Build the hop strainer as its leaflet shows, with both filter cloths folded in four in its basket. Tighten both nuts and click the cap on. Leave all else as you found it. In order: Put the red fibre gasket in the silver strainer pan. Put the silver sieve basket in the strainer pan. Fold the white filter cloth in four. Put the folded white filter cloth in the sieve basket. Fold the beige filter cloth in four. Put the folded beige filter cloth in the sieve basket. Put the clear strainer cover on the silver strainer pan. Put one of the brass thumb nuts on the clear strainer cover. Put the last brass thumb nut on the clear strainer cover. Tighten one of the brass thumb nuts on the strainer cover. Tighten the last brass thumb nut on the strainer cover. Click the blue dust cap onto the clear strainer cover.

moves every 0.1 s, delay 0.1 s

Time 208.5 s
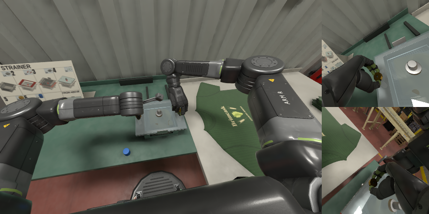C551 R526610338500600500540500409020t517529623i523565624m506563624r490540563l479539557e577547323 L472610331500600500540500408020t513473624i524438625m506439625r490460564l479461558e404565295 E491549

R501498498500502500500l501500498 L501498499499502501500r500500497
R501498498500507500500i498482494m500486494r500500497l500500498 L501499500499508501500l500500498
R501499499500515500500l500500498 L501499500499515501500m498518491r500500497l500500498
R501499499500523500500 L502499500500523500500e481492489
R501499499500530500500t505534485i497484494r500501497l500501498 L502499500500529500500t507463484r500499497l500499498
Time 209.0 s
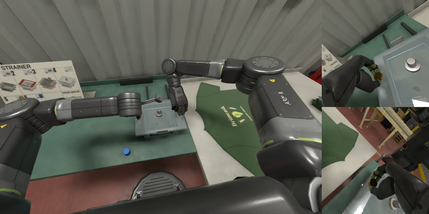C551 R526610338500600500533500405020t514528624i524563625m507563624r490540559l479540554e578547323 L472610331499600500532500405019t514473624i525438625m508439625r490460560l479461554e402565294 E491549

R501499499500534500500e521501493 L502499500500534500500
R501499499500536500500 L502499500500536500500
R501498499500537500500 L502499499500537500500t507464484m498517492r499499499l500499499
R501498499500537500500t507534485r499501499l500501499e526500489 L502499499500537500500
R501498499500537500500 L503499499500537499500
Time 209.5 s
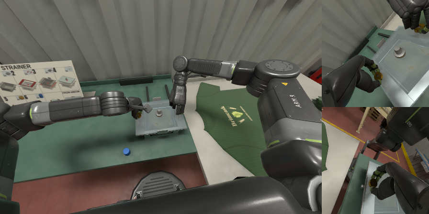C551 R526610339500600500485500401020t513528624i525563625m507563624r491541557l479541552e588549320 L472610331499600500485500401019t514473624i525438625m508439625r490459558l479460552e391561286 E491549

R502498499501537500500 L503499498500537499500t505464485i496518493r500499499l500499499
R502498499501537500500e530498483 L503499498500537499500
R502498499500537500500 L503499497500536500500
R502498500500537500500t509534485r500501500 L503499497499536500500t503464485m498515493r500499499
R502498499500537500500e526495481 L503499497499537500500
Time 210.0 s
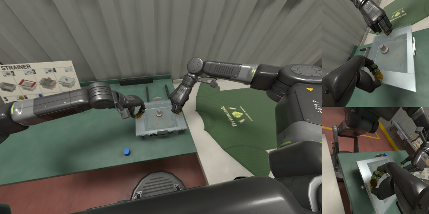C551 R526610338501600500427500432019t513529624i525563625m507564624r490542556l478542551e601548312 L472610331499600501427500432019t518473624i524437626m507440625r490458556l478458551e385558280 E491549

R502498499501536500500 L503499496499537499500t500464485
R502498499501537500500 L502499496500537499500
R502498499501537500500 L502499496499537500500t497464485m500512494
R503498499500537501500t511533485i496483493m498484493e517489482 L502499495499538500500t496465485e517505516
R503498499500537501500 L502499495499538500500t494466485
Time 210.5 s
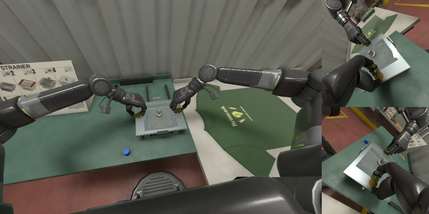C551 R526610338501600500402501480019t512529623i525564625m507564624r490543556l478542551e612545303 L473610331500600501402500480018t521472624i523436626m506441625r490457556l478458551e387559283 E491549

R502498499500535500500 L501499495499536500500t493466486
R502497499501527500500 L501499494499528501500t492467486m499511494
R502498500501519500500t514532485i497482493 L501499494499520501500t491467486
R500499498500499500500 L500499498500499500500t490467486m500509495
hold
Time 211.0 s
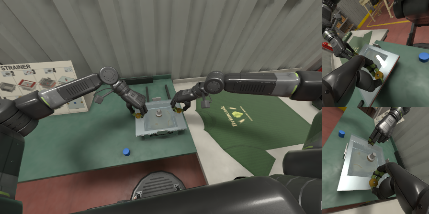C551 R526610338499600499406499534019t510530623i524564625m506565625r490543556l478542551e617541298 L473610331500600502406500534018t523472624i523435626m505443624r490457556l478458551e395561289 E491549

Lt488467486
Rt515533485i496481493m500483492
hold
Lt487467485
R500498498500504500500t516533485 L500499498500505500500
R500498498500508500500 L500499498500509500500
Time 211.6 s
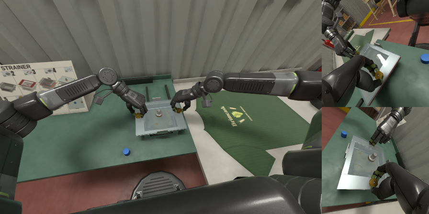C551 R526610338499600499404500528019t512530623i524564625m507564624r490543556l478542551e616542299 L473610332501600502404500527018t521472624i524435626m506442625r490457556l478458551e394562288 E491549

R500498497500514500500 L501499498500515500500
R500499497500519499500 L501499498500519500500t488466485
R500499497500522499500t517533484 L501499497500522500500t491465485i497524492m500511496
R500498497500523499500 L498499497500522501500t513482493i497520493m499510495e516495512
R499499498500521500500t519533484m498481492 L495498499500520501500t513490497i498516494m499513494
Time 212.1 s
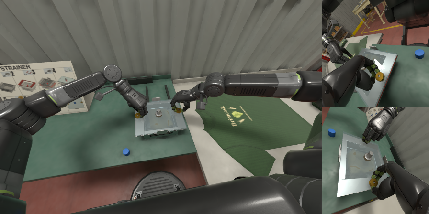C551 R526610338499600499412499548019t511530623i524564625m507565625r490543556l478542551e616540298 L474610331502600501413501549000t504451616i523440625m506444624r490457556l478458551e398563292 E491549

R499499498500517500500 L494498501500516501500t512495500i498514495m499513494
R500498498500511500500 L494499501500509501500t505516508i501500501m500498501r500502507l501502506
hold
Lt505515507
Ri496480492 Lt508515506m500500499r500500502
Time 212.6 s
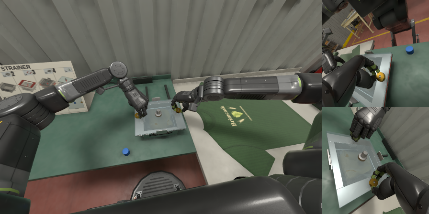C551 R525610338498600500424499565019t510531623i525564625m506565625r490543556l478542551e616541298 L474609331502600501426501567000t508452619i524439626m506441626r490459561l479460555e403561296 E491549

R499499499500500500500 L499499499500500500500t510516505i499504498r500500502l500500502
Lt512518506r500500502
Lt513518505i499504498r500500502l500500502
Lt512515504r500500502
Lt513514503
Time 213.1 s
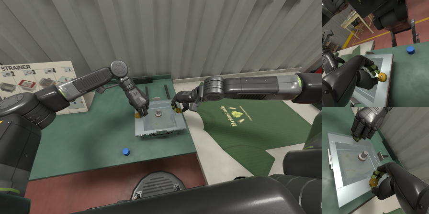C551 R525610338498600500423498564019t511530623i525564625m506565625r490543556l478542551e616541298 L475608331503600501426501567005t511462623i523442625m506441625r490459564l479460558e403561296 E491549

Lt513516503i500498500m500498500
L496503498t511519501i500491501m500492500
L497501498t510524500i500485501m500487500
L497501499t508524498m500488500
L498499499t500513498i500492500
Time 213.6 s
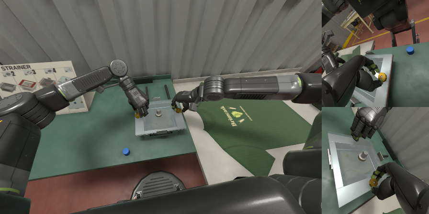C551 R526610339498600500423499564019t510530623i525564625m506565625r490543556l478542551e616541298 L475608331502600501426501567030t522480626i523435625m506434625r490459566l479460559e404561296 E491549

Lt492494499
L499497498500499500500t491488500
L498499499500490500500t493488500
L496501498500479500500t497494500
L494503497500466501500e472500481
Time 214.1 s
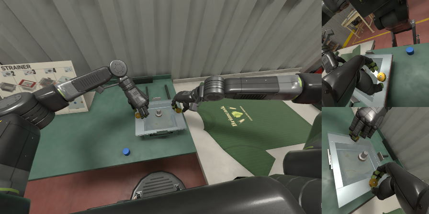C551 R526610338498600500423499564019t510530623i525563625m506564625r490543556l478542551e617541298 L475608331502600501423501564040t516482624i523427625m507427625r490459566l479460559e403561296 E491549

L493504497500455501500e466497475
L493504497499449501500e465494472
L493504497499449500500t500499500i500501500m500501500e469492473
L494503497499456500500t500497500i500502500m500502500
L496502498500466499500t500499500i500501500m500501500
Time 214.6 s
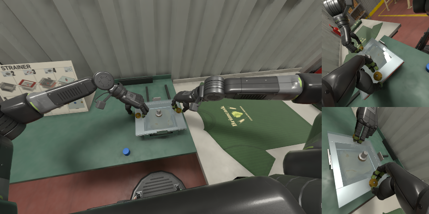C551 R526610338498600500423499564019t510530623i525563625m506564625r490543556l478542551e617541298 L472610331499600500400499497037t515480624i523427625m506427625r490459566l479460559e388559284 E491549

L498500498500480499500t500496500i500502500m500502500
Lt499500500i501500500m500499500
L499499499
Li500499500m500499500
Lt500501500
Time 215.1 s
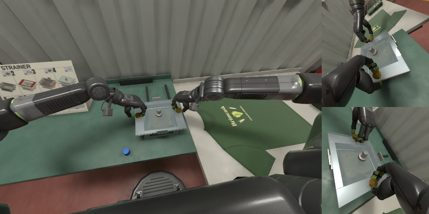C551 R526610339498600500423499564019t510530623i525563625m506564625r490543556l478542551e617541298 L471611330500600499406500466034t515478624i524428625m506428625r490459566l479460559e384557280 E491549

L500499499i500501500
L502498499t501492499i500505499m500504499r500500499
L503497499t500499500i500502500m500501500r500501500
L503497499t500496500i500504500m500504500
Lt500498501i500503501m500504501r500500501
Li500503500
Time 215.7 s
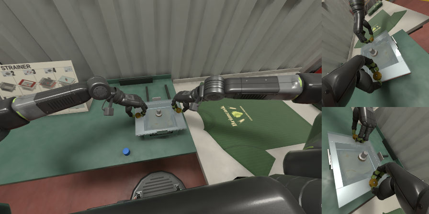C551 R526610338498600500423499564019t510530623i525563625m506564625r490543556l478542551e617541298 L472610330500600499406500466028t515475624i524432625m506431625r490460566l479460559e385557281 E491549

Lt501490498i499504499m500504499r500499499l500500499
Lt502480493i499508497m499507496r500500497l500500498
Lt503468487i498514495m499513493
Lt503467485i498516494m499514493r500500497l501499498
Lt503466485i498518494m500516493r500500497l501499498
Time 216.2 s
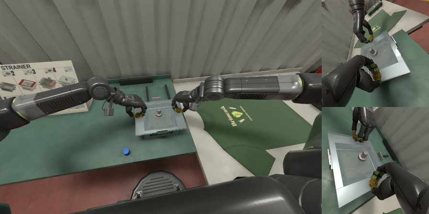C551 R526610339498600500423499564019t510530623i525563625m506564625r490543556l478542551e617541298 L472610330500600499406500466020t516470624i524435625m506435624r490460564l478460557e385557281 E491549

Lm500516494l501499498
L501498500500500500500r500500497l500500498
L501498499500503500500r500500497l500500498
L500498499500507500500
L500498499500511500500r500499497l500499498
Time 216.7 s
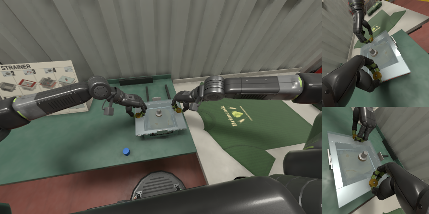C551 R526610339498600500423499564019t510530623i525563625m506564625r490543556l478542551e617541298 L472610330500600499405499468020t517471624i525436625m507435624r490460559l479459554e385557281 E491549

L500498499500515500500
L501498498500517500500
L501498498500519500500t498466485m499514494r499499499l500499498
L500498498500519500500e508500508
L500498497500519500500
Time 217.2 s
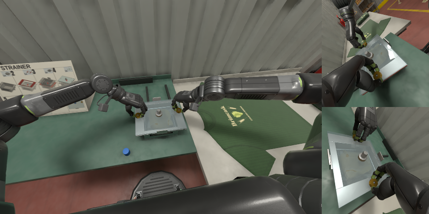C551 R526610338498600500423499564019t510530623i525563625m506564625r490543556l478542551e617541297 L472610331499600499400499493019t521471624i524435625m506437624r490458557l478458551e387559283 E491549

L500498497500515500500t495465484m500512494r500499499
L500498496500511500500
L500498496500508500500t494466485i497520493m500511495r500499499
L500498496500507500500
L500498496499506500500
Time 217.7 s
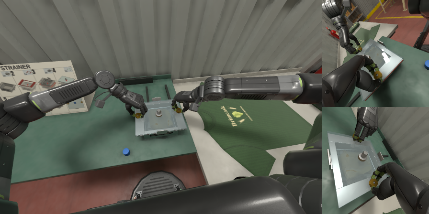C551 R526610338498600500423499564019t510530623i525563625m506564625r490543556l478542551e617541297 L472610331499600500401499512019t520470624i523434625m505439624r490457556l478458551e390559286 E491549

R499499498500500500500 L499499498500500500500t493467485m501510495
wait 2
Lt493467485
hold
Rt518533485i496482493m499483492 Lt495468486i498520493m500509495
R499499498500501500500t510516495i498491497m500492496 L500499497500500500500t496484495i499510497m500505498
R499499498500500500500t500499500i501500500m501500500 L500499497500499500500t501500500i500500501m500501500
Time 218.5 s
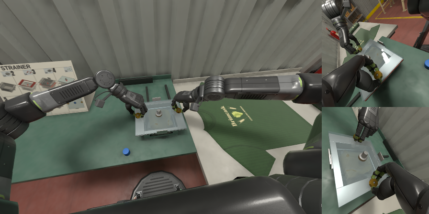C551 R526610338498600500423499563019t510530623i525563625m505564625r490543556l478542551e617541297 L472610331500600500401500512019t518470624i523434625m506438624r490457556l478458551e391560286 E491549

R500499499500499500500i500501500m501501500 L500499497500498500500t501501500i500499500m500499500
R500499499500498500500t501499500i500502500m500501500 L499499498t500501500i500498500m500498500
Rt502499500i499502500m500502500 L499499498500499501500t500501499i500498499m500497499
Rt502497500i500503500m500503500 Lt500502500i500497500m500496500
Rt504490500i500510500m500509500r500499504l500499501 L499499498500499500500t498509500i500492500m500489500r500501502l500501501
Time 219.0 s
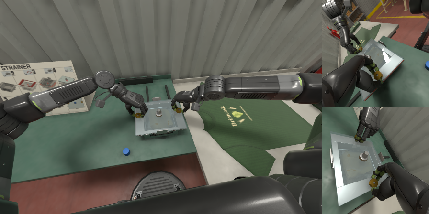C551 R526610338498600499421499561024t509527623i525566625m506567625r490543556l478542551e617541298 L472610331500600500400500510024t519473624i523431625m506436624r490457556l478458551e390560286 E491549

Rt505491501i499510500l501498505 Lt497507500i500494500m501489501r500502506l501503503
Rt504494501i499506500m500505500r500497504l500499504 Li500497500m501493501r500501505l500502505
Rt502499501r500499505l500499503 Lr500501503l501503505
Rr500499505l500500502 Lt499500500r500502503l500501505
R500497499 L500497499r500502504
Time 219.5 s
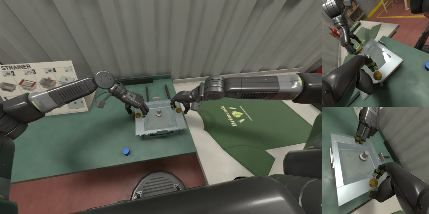C551 R526610339498600499421499561042t514518624i524575625m506575625r490540561l478540555e617541298 L472610331500600500400500509040t516480624i523425625m507425625r490459561l478460555e390560286 E491549

R499490498l501500502 L500489498i501500500r500501503l500499503
R500481498r500500502 L499481495500501500500t499503501i501497500m500497500r500500502l501500502
R502472499r500500501l500500502 L495479483500504500500r500499501l501500501
R506465499 L490484467500507500500m500498500r500499501
R514456498l500500502 L484491449500510500500t500501500r500499501e475495474
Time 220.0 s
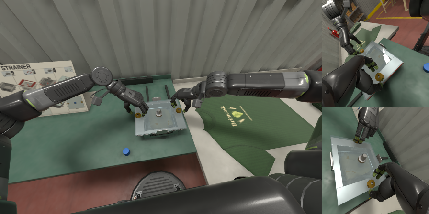C551 R526604338498600500421499561041t515519624i524575625m506575625r490540566l479540558e618539296 L471605329500600500401500511044t515483625i524423626m507423625r490461565l479461560e389558285 E491549

R526453497500500499500 L481497437500513500500e471497467
R543464496 L479502431500514499500e471499462
R555482495500500498500 L481509434500514499500
R559494495 L485524448499510500500
R553497496 L490536464499506500500
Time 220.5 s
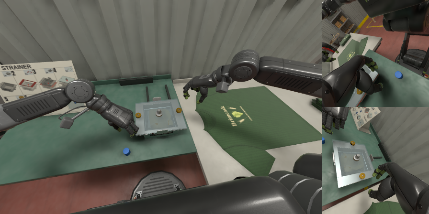C550 R542588338499600500421499561041t515519624i524575625m506575625r490540566l478540560e628539282 L463604301500600501405500530046t515484625i524423626m507423625r490460566l479461560e376557270 E491549

R540497498500500499500 L495537482499503500500
R525495499 L497528494
R511496500 L499515500
R503498501
L499500500
